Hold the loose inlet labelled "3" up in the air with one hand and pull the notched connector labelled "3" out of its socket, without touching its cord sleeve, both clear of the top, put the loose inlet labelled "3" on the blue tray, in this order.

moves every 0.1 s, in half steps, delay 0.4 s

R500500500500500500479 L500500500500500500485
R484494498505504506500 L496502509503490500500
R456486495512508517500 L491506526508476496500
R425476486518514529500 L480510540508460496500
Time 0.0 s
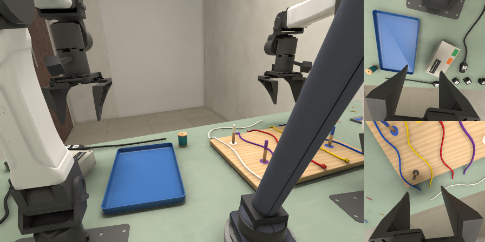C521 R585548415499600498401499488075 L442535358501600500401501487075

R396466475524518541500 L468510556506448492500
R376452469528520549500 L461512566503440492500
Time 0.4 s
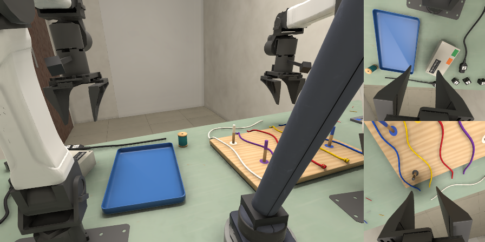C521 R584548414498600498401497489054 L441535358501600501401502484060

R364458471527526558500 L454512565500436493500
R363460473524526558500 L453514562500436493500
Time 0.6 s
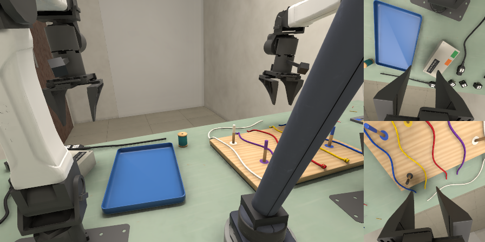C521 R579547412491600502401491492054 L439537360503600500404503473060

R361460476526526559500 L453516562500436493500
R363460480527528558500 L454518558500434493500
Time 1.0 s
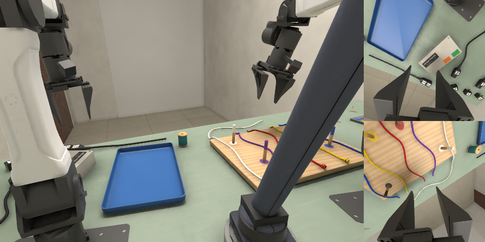C521 R562542405471594515404471498054 L432539368505600500415504448060

R370456487530532557500 L454516561500434493500
R371456489530532560500 L452518561499434492500
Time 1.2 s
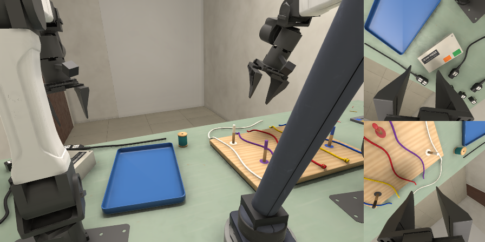C521 R554540402461590521408460500054 L428540371506600499423505437060

R370454490530532560500 L452518561499434492500
R372452491530532560500 L452518561499432492500
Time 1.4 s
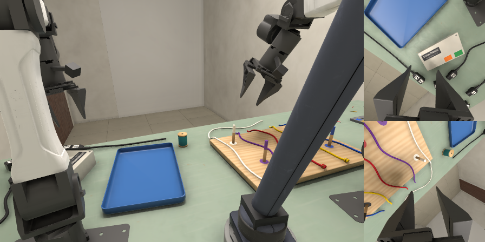C521 R546539399454584528413451502054 L425541374508600499432505427060

R370446493529534562500 L454520558499432492500
R372448494529534562500 L454522558499432492500
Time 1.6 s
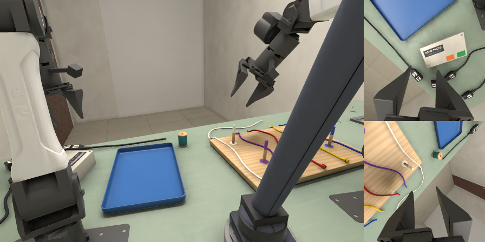C521 R537538396446577534419442503054 L422543377509600500443505418060

R374456495526536562500 L451524558500432493500
R378456493526536562500 L446526565503432492500
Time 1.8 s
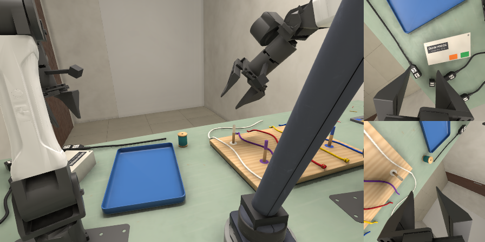C521 R529537393440569540426433503054 L419544380510599500455505411060

R382456491526536562500 L442530567506432495500
R383458490526536562500 L447544560505434494500
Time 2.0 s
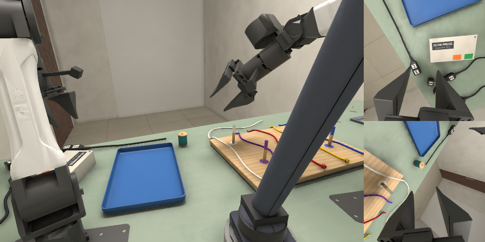C521 R520536390435560546433426503054 L416545383512599501468505405060

R388456489525536564500 L460564547500436493500
R397450488523534562500 L473574530496444489500
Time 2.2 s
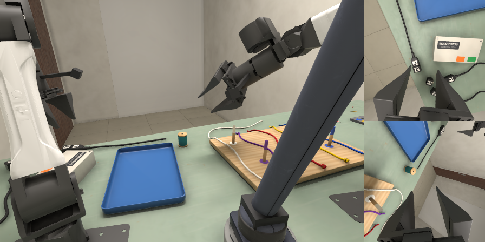C521 R511535387431550552442418501054 L413547386513599502481504402060

R406442489521530558500 L488578513492454487500
R429442494516524549500 L497570500490466487500
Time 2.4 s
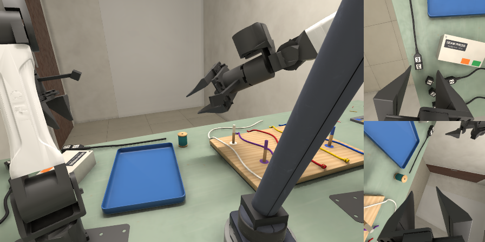C521 R503534385428539558452412500054 L409549390514599504495504400060

R456446502511518538500
L498532503496484492500
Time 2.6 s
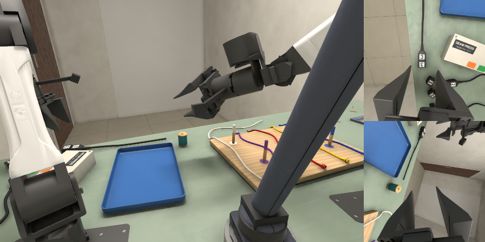C521 R494534382428529563461408497054 L406552392513599506508505400060

hold
L499518504499492494500
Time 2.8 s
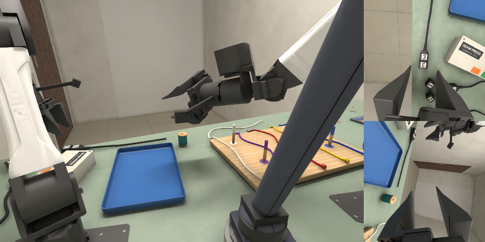C521 R487533380428519567470405495054 L405556393515599505518503402060

L491528506500494500500
R491476506 L479542512502496507500
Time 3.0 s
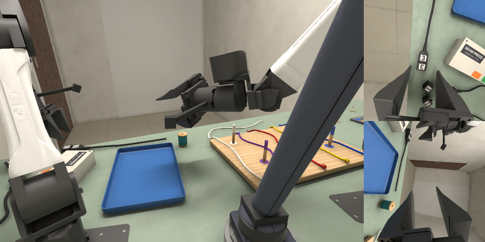C521 R484533379429514569475403494054 L405559392517599504522500402060

L473560512504498511500
L473574510503498512500
